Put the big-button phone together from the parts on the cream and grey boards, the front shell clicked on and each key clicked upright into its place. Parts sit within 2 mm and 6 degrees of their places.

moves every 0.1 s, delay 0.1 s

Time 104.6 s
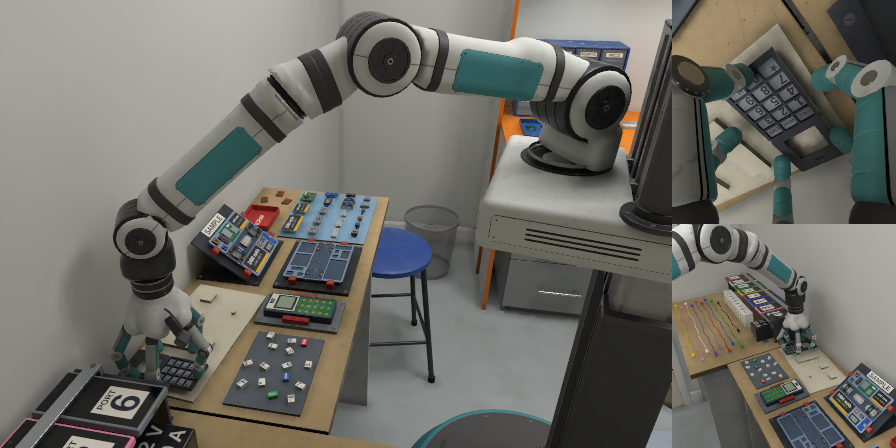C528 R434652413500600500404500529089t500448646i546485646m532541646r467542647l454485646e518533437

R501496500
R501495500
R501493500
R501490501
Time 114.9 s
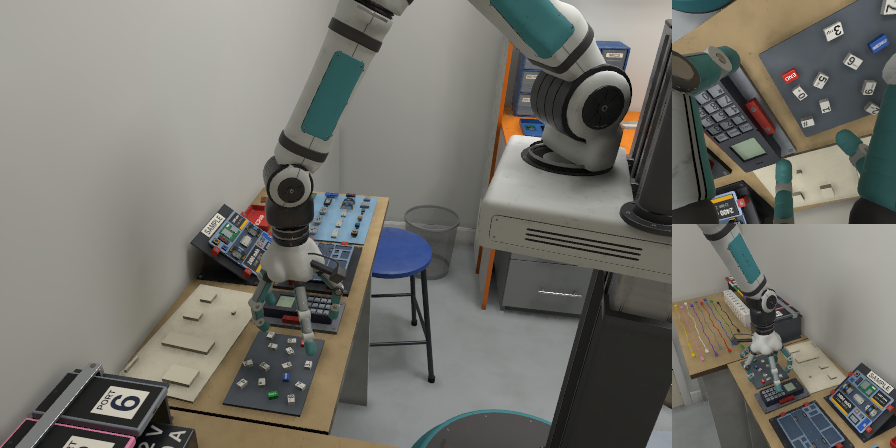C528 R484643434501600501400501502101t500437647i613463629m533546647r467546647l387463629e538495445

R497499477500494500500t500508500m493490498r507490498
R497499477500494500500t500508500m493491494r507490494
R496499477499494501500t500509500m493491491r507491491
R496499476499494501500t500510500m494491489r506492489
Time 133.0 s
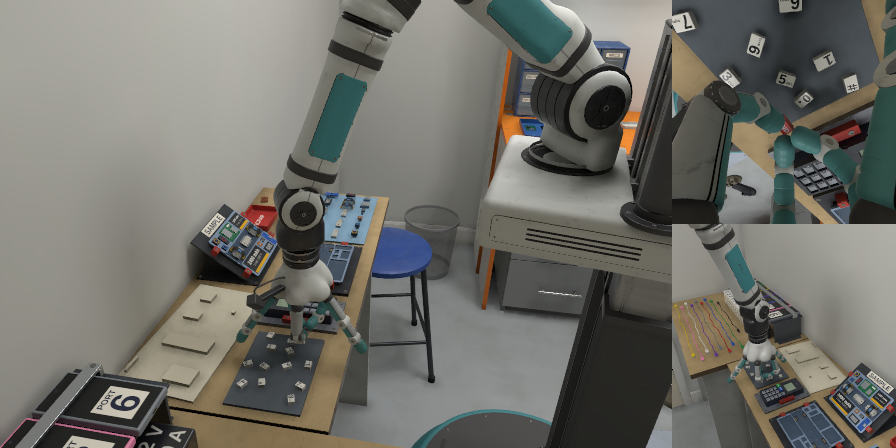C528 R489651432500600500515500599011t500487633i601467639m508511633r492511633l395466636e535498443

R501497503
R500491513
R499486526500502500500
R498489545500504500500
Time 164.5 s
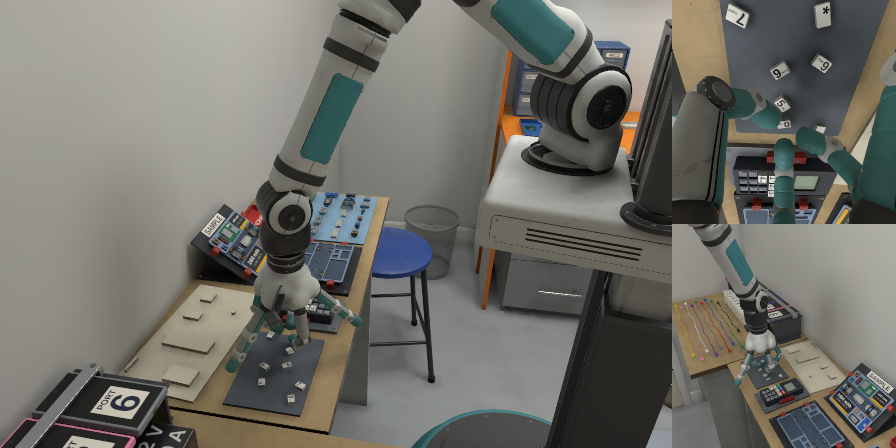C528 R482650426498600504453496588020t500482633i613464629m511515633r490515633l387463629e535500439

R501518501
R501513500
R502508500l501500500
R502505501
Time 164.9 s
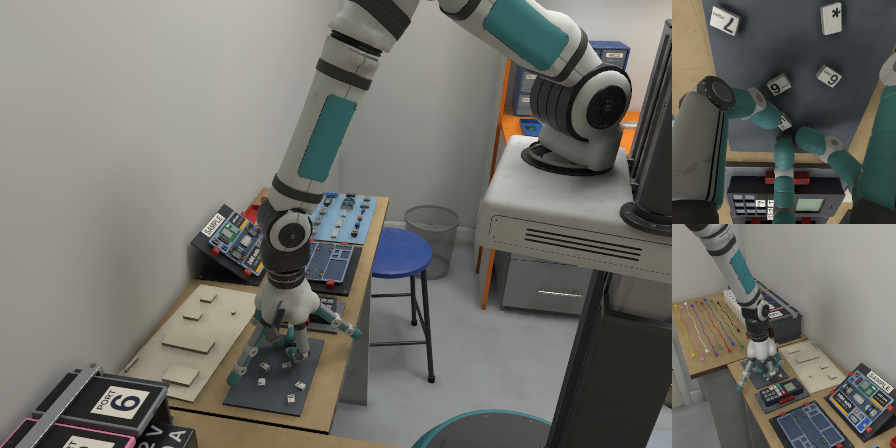C528 R483656426498600504453496588020t500482633i613464629m511515633r490515633l387463629e531504438

Rl500500499
Rl498500498
Rt500502500m499498500r500499501
Rt500506500m497496500r502497501
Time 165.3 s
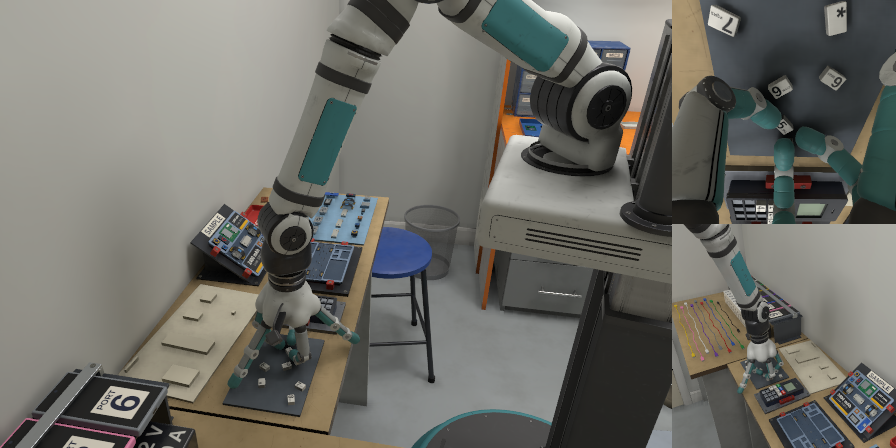C528 R483657426498600504453496588019t500482633i613464629m511515633r490514632l391465633e531505438

Rm497496500
Rt500506500m497496500r503497501
Rt500501499m499499499r500501500
Rt500503497i499500501m498498497r501499498l498499498
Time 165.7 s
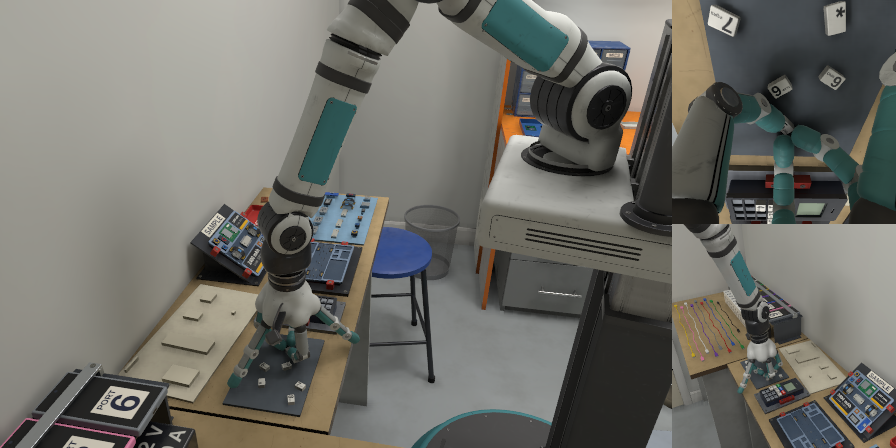C528 R482656426498600504453496588011t500487634i613464629m509512634r492511633l391465633e531504438

R501500500i496501503m498497497r501498498l500499500
R501496500i495501504l501500501
R501492500i495501504m498498498l502501501
R501486501i494502505l502501502
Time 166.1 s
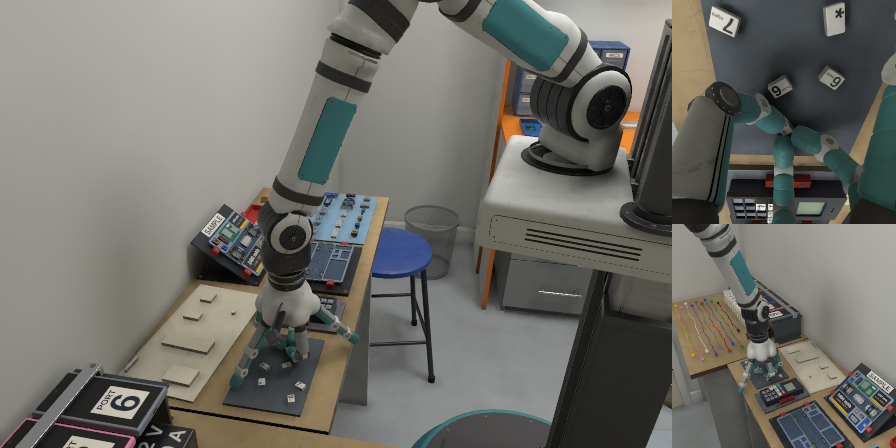C528 R482656426498600504453496588011t500487633i608465633m508512633r491512633l392465634e531504438

R502483501
R502488501i495502504r502497497l504501503
R501495500i497501502l502500501
hold
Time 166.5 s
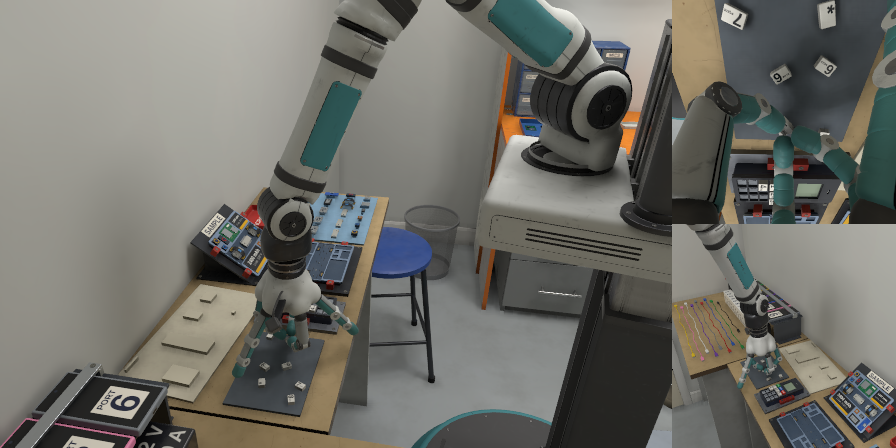C528 R483651426498600504453496588011t500487633i602467638m508512633r491512633l396466637e534500439

Rl502501501
R501497502500501500500i498501501l504502503
R504491508500506500500
R507486516499512500500
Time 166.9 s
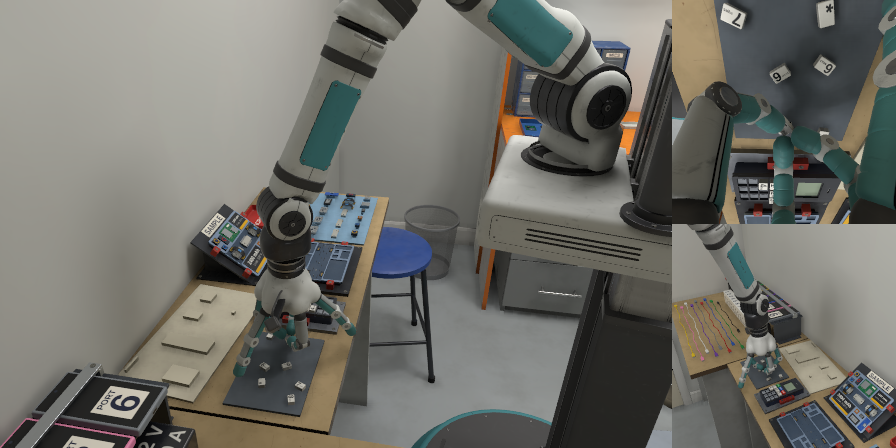C528 R483650427498600504454496589011t500487633i600468639m508512633r491511632l398467638e534500439

R512489529498521500500
R515495540498529500500
R517499546498533500500
R516500544498532500500
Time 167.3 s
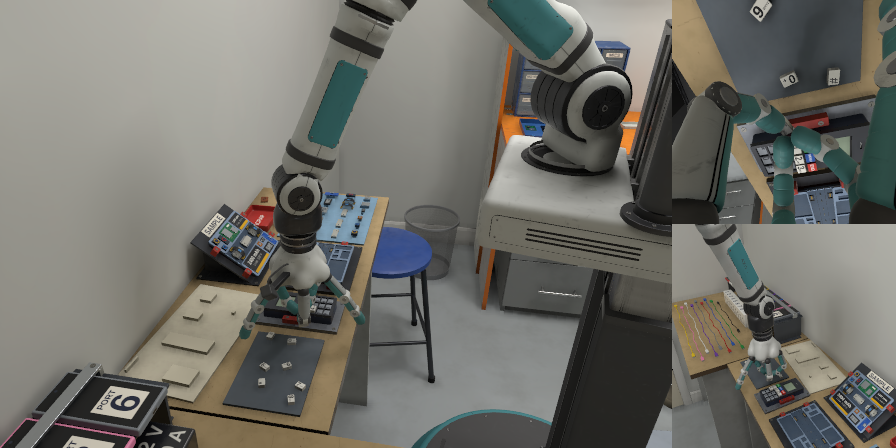C528 R488647440499600502488498599011t500487633i599468640m508512633r491511632l400468639e537495447

R514504534499525499500
R510508522500516499500
R505509511500508500500
R502506504
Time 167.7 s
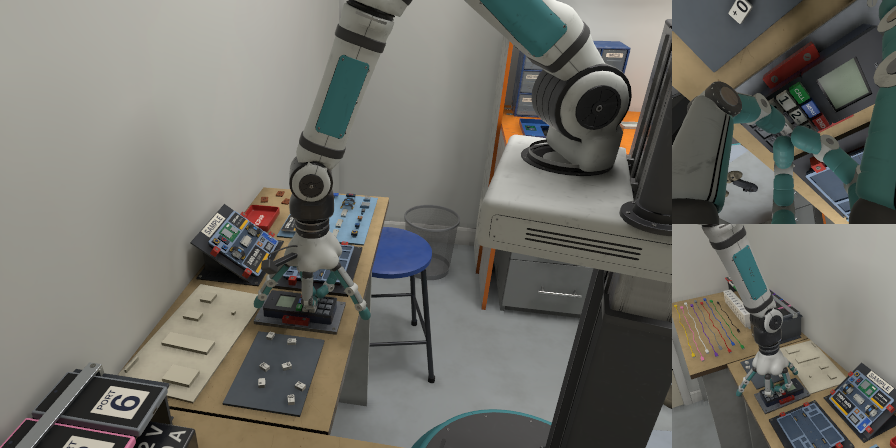C528 R493650453500600500521500598011t500487633i599468640m508512633r491511632l400468639e536495456

R501503501
R501501500t500502499m499499499r502498498
R501501500t500501500r501500500
Rt500500499m501500500r500501500
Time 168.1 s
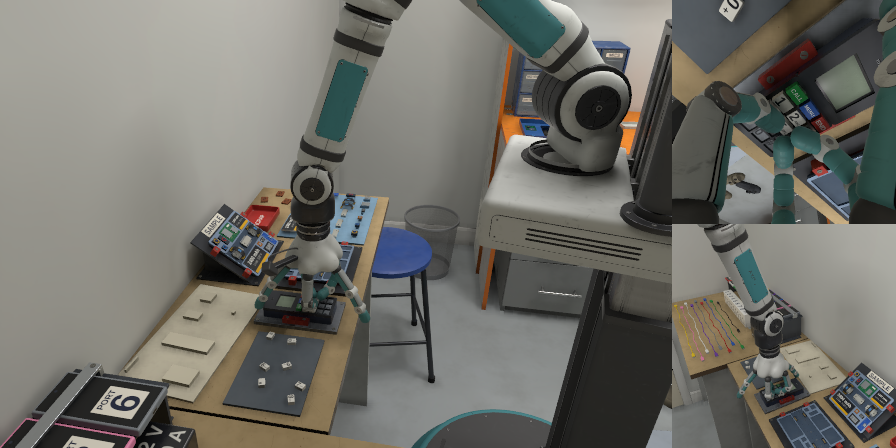C528 R493651453500600500521500598011t500487633i599468639m508512633r492511632l400468639e535495456

Rt500499500m501501500r499501500
hold
Rt500498501m502502501r498502501
Rt500496501m503503501r498503500
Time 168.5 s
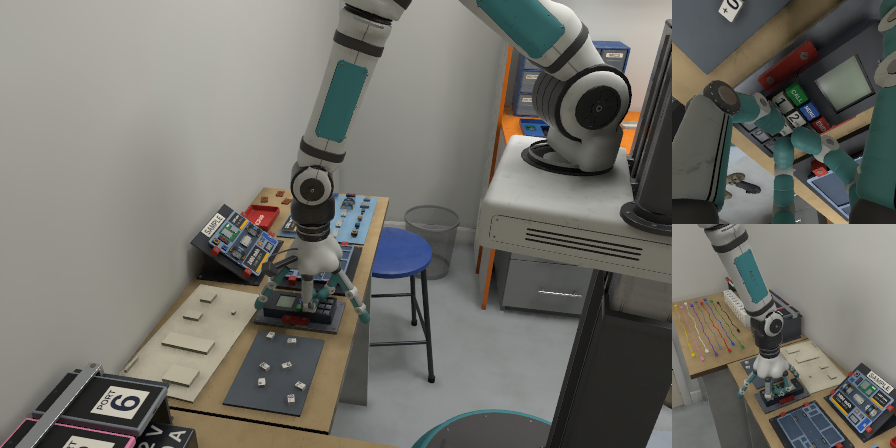C528 R493651453500600500521500598013t500487632i600468639m508512632r491512632l400468639e535495456

Rt500495501m503504501r499502500
Rm503504501
Rt500497501
R501499500m502503502r500499500
R500495497t500498502
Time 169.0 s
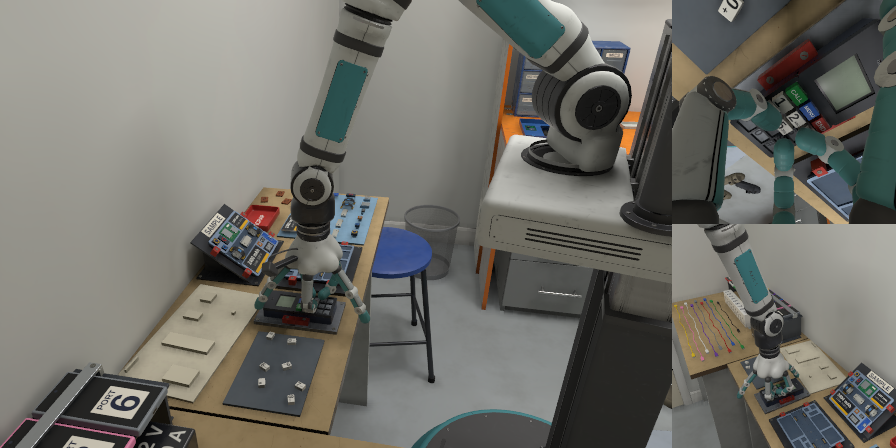C528 R493651453500600500521500598020t500483632i600468639m511515632r490514632l400468639e535495456

R500492494
R500493495i504499498m499499500l496499498
R501496498t500501499i508497494m498498499l492497494
Ri509497493r500501500l491497493
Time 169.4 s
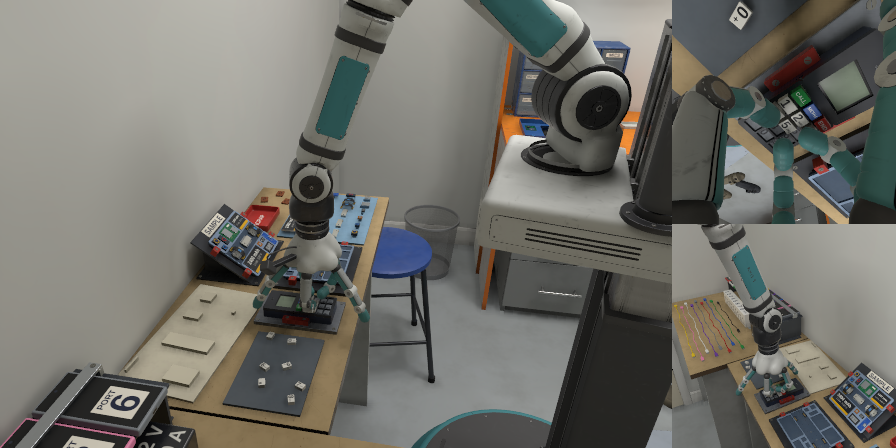C528 R493649451500600500521500598022t500481634i601468639m512517633r490514632l399467639e537494455

Ri508497493l493497494
R500499499500501500500t500502500i507498494m499498500r501499501l494498495
R495498490500505500500t500501499i504499497m500499499r501499499
R489496478500510501500t500503499i498500502m499498499r502498499l501500500
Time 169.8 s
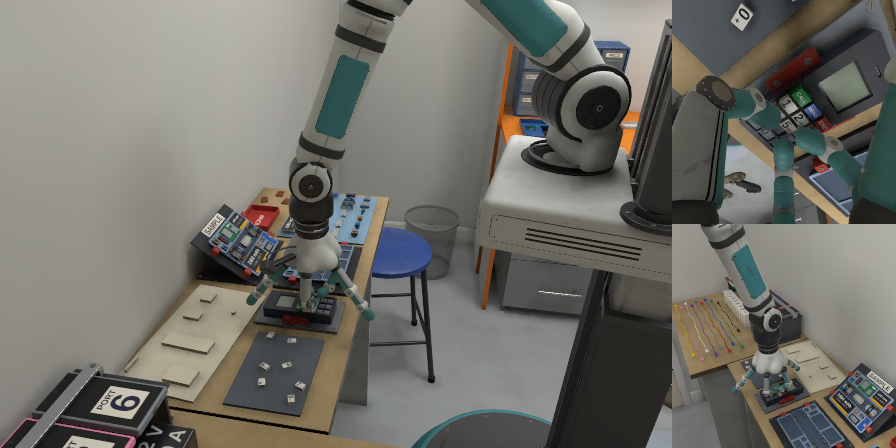C528 R492649451500600500522500597018t500483633i612464630m510514633r490514633l389464631e537494454

R481497463500515502500t500501500i500500499m500499500r501500500l498499498
R475498453500520502500t500502499i499500501m499498499r501498499l499500499
R473499449499522502500t500500501i502499498m500500501r500500501l496499496
R474499451499521502500m499499501
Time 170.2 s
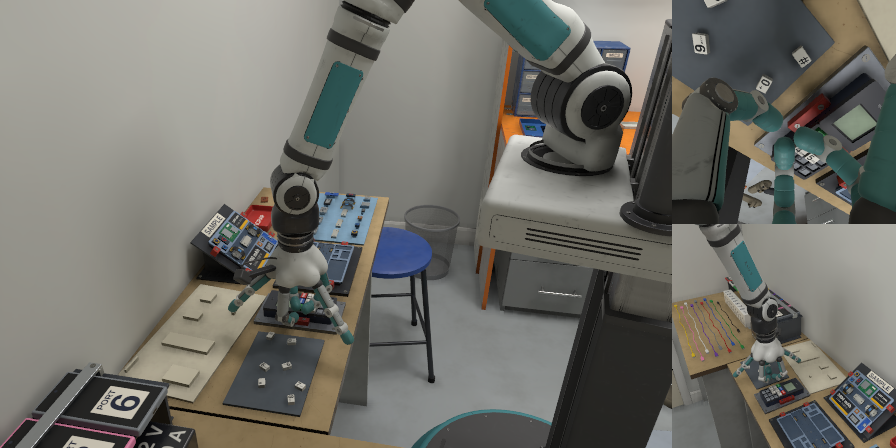C528 R482648434498600501546500589015t500485632i612464630m510513632r491512632l389464631e535498444

R478499458499518502500
R484499468499514502500i501500499
R492499483499508501500
Ri503499497
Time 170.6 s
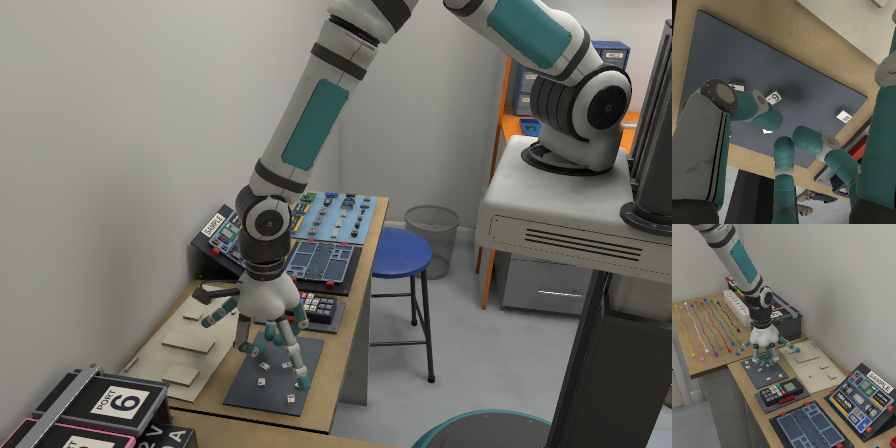C528 R473648417496600501566502575015t500485633i611464631m509512633r491513633l387463629e533503436

hold
hold
R501509501499498500500
R501518500499496500500
